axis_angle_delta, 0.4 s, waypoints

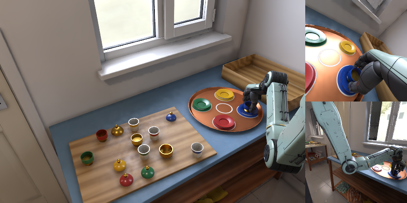R 497 -388 803, 0 0 -100, 83 -56 0, 46, tips 20 23 149, 31 88 150, 8 88 150, -14 51 67. Base. Camera -27 502 1543, 69 -41 -60, -54 -84 -4

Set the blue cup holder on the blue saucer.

position: 0.0 0.0 0.1; gripper: 5.0; thumb: -0.1 -0.2 0.0; index: 0.0 0.2 0.0; middle: 0.0 0.2 0.0; ring: 0.0 -0.1 0.1
base: 0.0 0.0 0.0
